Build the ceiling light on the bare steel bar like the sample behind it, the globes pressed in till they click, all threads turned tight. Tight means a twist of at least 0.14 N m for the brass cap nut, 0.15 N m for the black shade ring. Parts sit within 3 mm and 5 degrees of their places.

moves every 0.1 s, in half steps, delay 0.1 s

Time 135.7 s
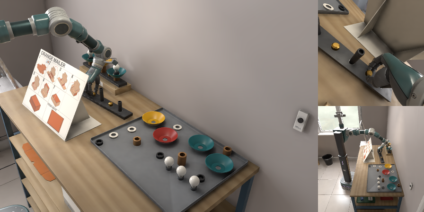C531 R422685590500600500435500424012t515533624i523561625m506559625r490540558l479540553e396585563

R494498494500616500500r500501499l500501499
R494498494500616500500
R494498497500616500500
R494498497500616500500m500493497r499501499l500501499
R496496496500600500500
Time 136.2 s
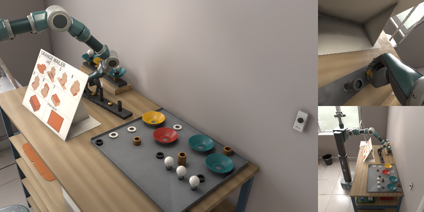C531 R422685590500600500402500519012t515532624i523560625m506559624r490542557l478541552e396581562

R496496496500576500500t503519494
R494498497500546497500t502509498i499496499m500496499
Rt501500500i500501500m500500499r501500501l500499501
Rt500499500m500501500
Rt501499500i500502500m500502500
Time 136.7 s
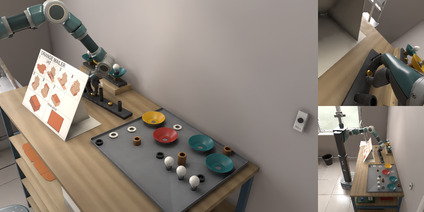C531 R421685590501600500422500562015t514531625i523561625m505560625r490542556l478541551e395573561

Rt501499500i500502500m500502500
Rt501498500i500504500m500503500
R497498497t501494499i500506500m500508500r499499502l501500501
Rr499499504l501497503
Rt500496500i500504500m501505500l501498505
Rt500499500r500498504l500500504
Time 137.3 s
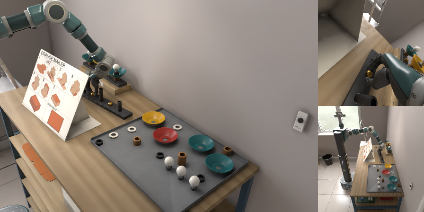C531 R421685590500600500421500562027t515525624i523567625m506567625r490541559l478540553e394573561

Rr500498504l500500503
Rt500501500
R499498499500488500500r500500502l500500502
R499498499500466500500l501500502
R497500500500436500500r500501501
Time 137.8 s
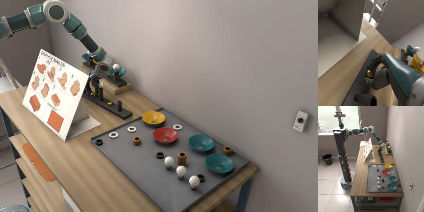C531 R421685590500600500420500559030t515524624i523569625m506569625r490539564l478539558e395574561

R496502499500408500500r500501501
R497500497500390500500r500501501
R497498497500384500500
R497498497500384500500
R497498497500384500500
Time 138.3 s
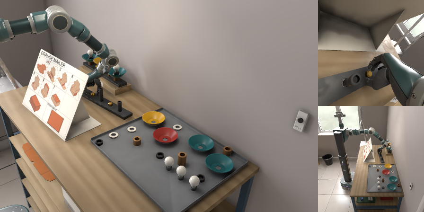C531 R421685590500600501402500481030t515524624i523569625m506569625r490540566l479539559e396583562

R500498497500384500500
R499498496500384500500
R497498497499384499500
R497498497500384497500
R499498499501384499500
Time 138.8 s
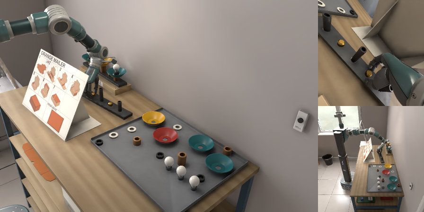C531 R421685590500600500468500405030t515524624i523569625m506569625r490540566l479539559e395582564

R499498496500384500500
R499498496500384500500
R499498496501386499500
R499496496501402499500
R499496496500426500500t500506499i500497500m500498500r500500499l500500499
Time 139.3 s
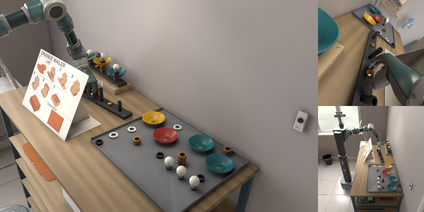C531 R421685590500600500567500426030t515524624i523569625m507569625r490540566l479539559e390568566

R500498497500456500500t500502500i500498500r500500501l500500501
Rt500504500r499500500l500501500
Rt501510498i499495499m500495499r500500498l500500498
Rt500501500i500499500m500499500r500501500l501500500
Rt500506498i500496499m500496499r500500499l500500499
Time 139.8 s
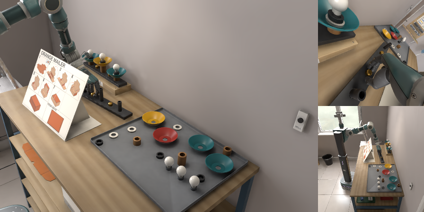C531 R421685590500600500589500455022t515530624i523567625m506566625r490540565l479540559e387562567

R501498499t500503500i500498500m500499500
R506500500t500497501i500501500m500501501r500500501l500500501
R507500498
Rt501504499i500499500m500498500r500500501l501500500
Rt501513497i500494499m499494498r500500497l500500497
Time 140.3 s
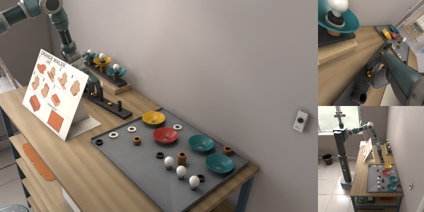C531 R422685590500600500589500455022t515529624i523566625m507565625r490540566l479539560e387563567

R497498497t502519494i499491498m499491497l501500497
Rr500500497
Rt501518494i499494498m500492497r500500497l501501498
Rt501517494l500500498
Rr500500497l500500498
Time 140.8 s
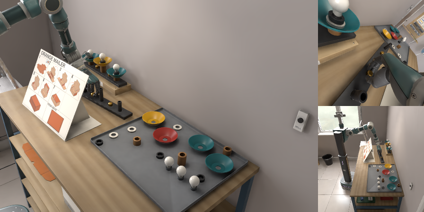C531 R421685591500600500589500455013t516533624i523561624m506562624r490540562l479540556e387563567

Rm500492497r500500497l500500498
Rl500501498
R501498496500514500500
R501498496500534500500r500501498l500501498
R501498496499564499500
R501498496499594499500
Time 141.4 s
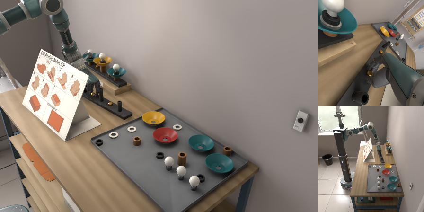C531 R422685591500600500584500445013t516533624i523560624m506562624r490540558l478541553e388564566

R499498496500612500500r500501499l500501499
R497498494500616500500
R496498496500618500500
R496498496500618500500r499501499
R496498496500618500500
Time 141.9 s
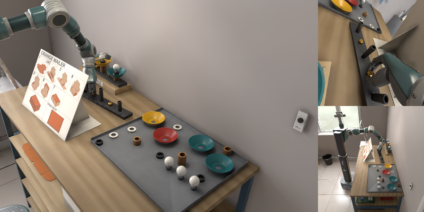C531 R422685590501600500504500400013t516533624i523560624m506562625r490542556l478542551e394578564

R494498494499616501500
R493498496500616500500
R493498496500616500500
R491496497501616501500
R493496499501616501500
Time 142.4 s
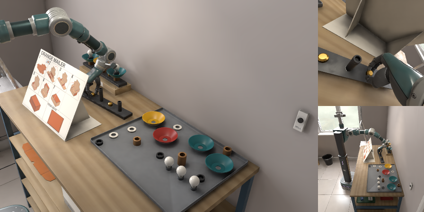C531 R421685589500600499414500449013t516533624i523560624m506562625r490542556l478542551e396585563

R494498500500616500500
R494496500501616499500
R494496500501602499500
R497496500501576499500t500516495r500501500
R496496501500544500500t500508498i500498500m500496499
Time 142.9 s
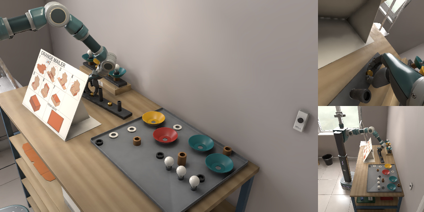C531 R421685589500600500411500546013t516533624i523560624m506562625r490542556l478542551e395576561

R496498501500518500500t501500500i500501500m500499500r500499500
Rt501499500m500501500r500499500
R497498500t501499500i500502500m500502500
Rt500499500i500502500m500503500
Rt500498500i500504500m500504500
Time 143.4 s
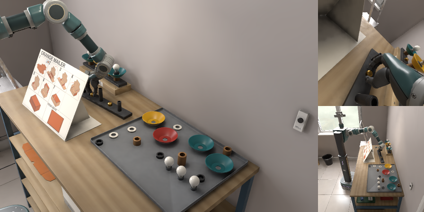C531 R421685589500600500422500563017t516530624i523562624m507563625r490542556l478542551e394573561

Rt500495500i500505501m500505500r500498502l500500502
Rt499495500i500505501r500499506l501498505
Rr500499505l501497505
Ri500502500l501498505
Rr500500502l500500503
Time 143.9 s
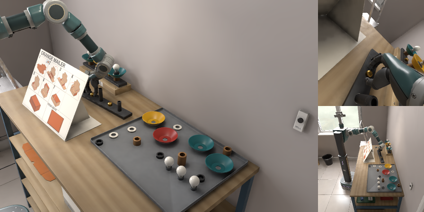C531 R420685590500600500422500563028t515525624i523568625m507569625r490540561l478540555e394573561

Rr500500502l500500502
R499498499501486499500r500500502l500500502
R499498499501466499500r500500502
R497500500500436500500r500500502
R496500499500408500500r500500502
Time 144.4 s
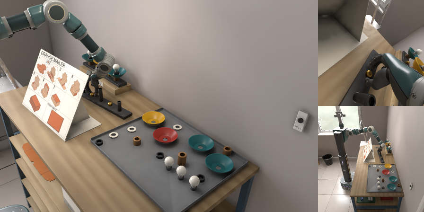C531 R421685590501600501416500554030t515524624i523569625m507569625r490540564l478539559e395574561

R497500497500390500500
R497498497500386500500r500500501
R499498496500384500500
R499498496500384500500
R499498496499384499500
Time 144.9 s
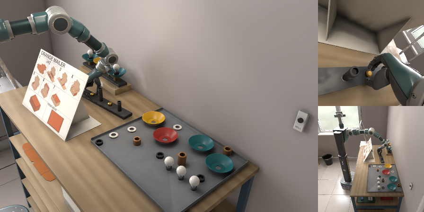C531 R420685590500600501412500453030t515524624i523569625m507569625r490540566l478539559e396584563

R500498497499384499500
R499498499500384500500
R497498497500384500500
R499498496501384499500
R500498497501384499500
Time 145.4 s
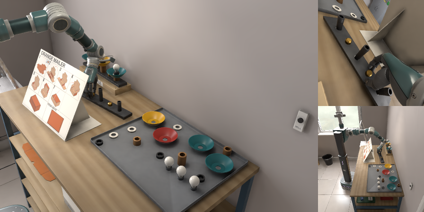C531 R421685590500600500498500400030t515524624i523569625m507569625r490540566l478539559e393577564

R500498497501386499500
R499498496501386499500i500501500
R499498496500402500500t500501500
R497498497500426500500t500506499i500498500m500497499r500500499
R500498497500456500500t500502500i500498500m500498500r500500501
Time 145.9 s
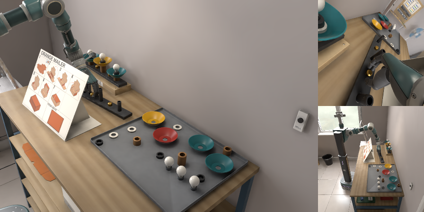C531 R420685590500600500578500437030t515524624i523569625m507569625r490540566l478539559e388565566

Rt500503500i500499500r500500501
Rt501510498i500496499m499496499r500500498l501500498
Rt500501500i501500500m499500500r500500499l501500500
Rt501507498i500496499m500496499r500500498l501500499
R501498499t501510497i499495499m500495499r500500497l500500498
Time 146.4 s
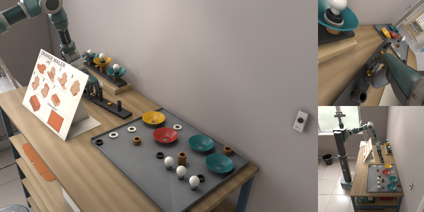C531 R420685590499600500589500454019t515531623i524566625m506565624r490540565l479539558e387563567

R504498499t501515495i499492498m500493497
R506498497r500500497l500500498
Rt502516495i499494499m500494498r500500497l501501498
R501498496501514499500l501501498
R500498497501534499500r500500497l501501498
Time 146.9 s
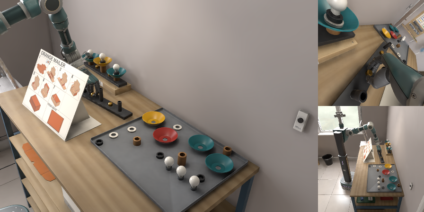C531 R421685590499600500588500453015t515533623i523562624m506562623r490540561l479540556e387563567

R501498496499564499500t503517495i499493498m500493498r500501497l500500498
R501498496499594499500l500500498
R500498497500612500500r500501498l500500498
R499498496500618500500l500501498
R499498496500618500500
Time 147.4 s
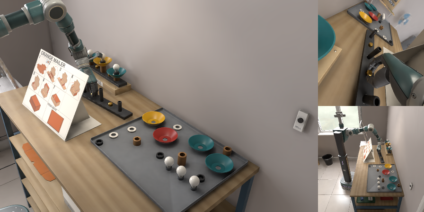C531 R421685590501600500543500410014t515533624i523562624m506561624r490541558l479541552e391572565

R499500496499618501500r500501499
R497500494499618501500
R497498494500620500500
R496498493500620500500r499501499
R494498494500618500500
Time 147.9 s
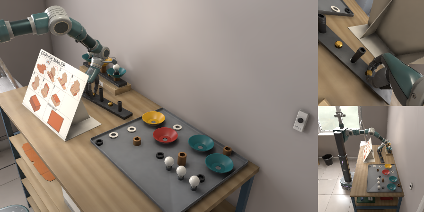C531 R422685590501600500442500419014t515533624i523562624m506561624r490542556l478541551e395584563

R496498496500618500500
R496498496501618501500
R494498497501618501500
R496498499500620500500
R496498499500604500500
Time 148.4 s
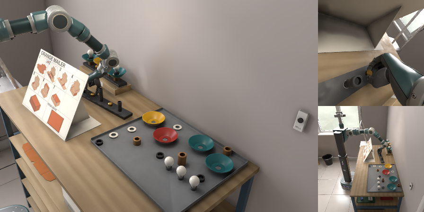C531 R421685589500600500401500511014t515533624i523562624m506561624r490542556l478542551e396580562

R496498499500578500500m499495498r500501500
R496498499500546500500t501508498i500497499m500497499
R494498500500520500500t500499500i500501500m501500500r500499500
R496498501m501501500r500499500
Rt500499500i500502500m500502500
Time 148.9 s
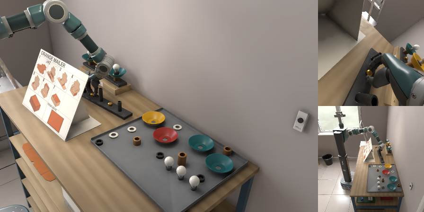C531 R421685589500600500424500565016t515531624i523562625m506561624r490543556l478542551e394573561

Rt500499500i500503500m500503500
Rt500498500i500504500m500504500
Rt500497499
Ri500501500
hold
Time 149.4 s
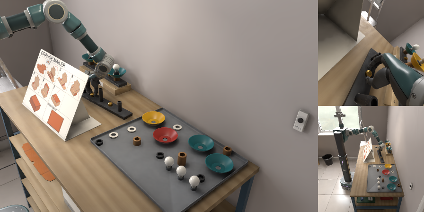C531 R421685590500600500424500565024t515527624i523567625m507566624r490542556l478542551e394573561

Rt500498500i500501500m500502500r500500503l500500503
Rt500498501i500502501m499503501r500499504l500499503
Rr500498507l501498506
R499498499500488500500l500499504
R499498499500466500500r500499504l500500503
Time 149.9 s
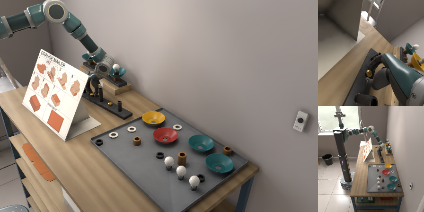C531 R421685590500600500424500565029t514525624i523569625m506569625r490541560l478540554e394573561

R496500499501436501500r500500502l500500502
R496500499501408501500r500500502
R497500497500390500500r500500502
R500498497501386499500l501500501
R499498496500384500500
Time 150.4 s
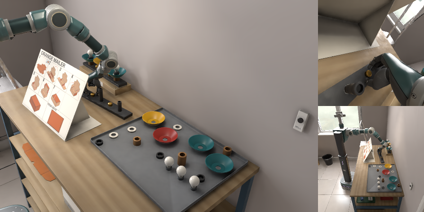C531 R421685590500600500400500506029t514524624i523569625m506569625r490540565l478540558e396581562

R499498496500384500500
R500498497500386500500l500499501
R499500496501386499500
R497498497501384499500
R497498497500384497500
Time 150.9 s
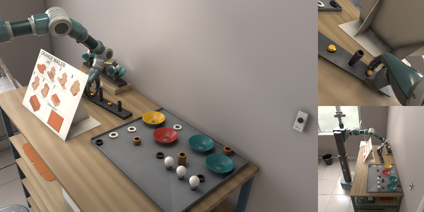C531 R421686590499600501444500417029t515525624i523569625m506569625r490540566l479539560e395584563

R500498497500384497500
R500498497500384500500
R500496497500386500500
R500498497501386499500i501499500m500499500
R499498496501402499500t501502500i500499500
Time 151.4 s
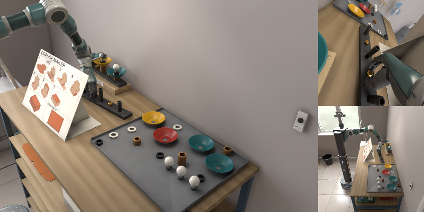C531 R421685590500600500546501411029t514525624i523569625m506569625r490540566l479539560e392571565

R497498497500428500500t501507499i500496499m500497499r500501499l500500499
R500498497500458500500t500502500i500498500m500498500r500501500l501500500
R500500497500482500500t500505499i500497499m500497499
Rt501510498i499494499m500494499r500500498l500501498
Rt500502500i500499500m500499500r500499500l500501500
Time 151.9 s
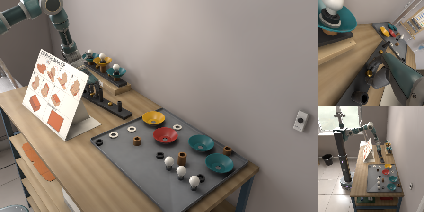C531 R421685590499600500587501450022t515529624i524566625m506566625r490541566l479539559e388563566

Rt500497501i500502501m500502501
Rt500495501l500500501
R500498497r500500501
R503498497t500498500
hold
